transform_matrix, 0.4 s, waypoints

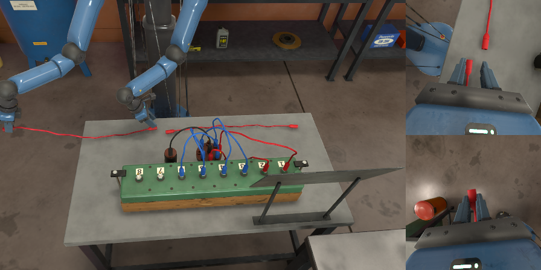R 538 -609 957, 8 -33 -94, -97 -23 0, 18. L 420 -9 869, -9 46 -88, 98 21 1, 36. Base. Camera 1398 158 2038, -61 5 -79, 2 100 5
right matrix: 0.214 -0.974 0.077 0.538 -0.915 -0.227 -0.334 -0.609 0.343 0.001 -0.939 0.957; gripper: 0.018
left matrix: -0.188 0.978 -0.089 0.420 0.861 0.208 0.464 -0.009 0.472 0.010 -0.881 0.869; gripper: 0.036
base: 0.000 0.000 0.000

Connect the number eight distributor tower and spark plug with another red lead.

right matrix: 0.214 -0.974 0.077 0.538 -0.915 -0.227 -0.334 -0.609 0.343 0.001 -0.940 0.957; gripper: 0.000
left matrix: -0.206 0.969 -0.134 0.417 0.810 0.246 0.533 -0.022 0.550 0.001 -0.835 0.829
